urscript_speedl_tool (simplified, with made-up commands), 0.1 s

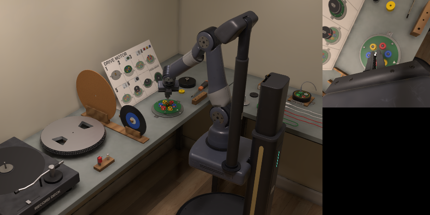R 33 1165 2079, -3 85 52, 100 -1 7, 6. Base. Camera 1261, 0 51 86, 100 0 0

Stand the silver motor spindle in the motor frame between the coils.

speedl(in_tool([-0.008, -0.005, 0.012, 0.00, 0.00, 0.00]), a=5)
rq_move(255)
set_base([0.000, 0.000, 0.00])
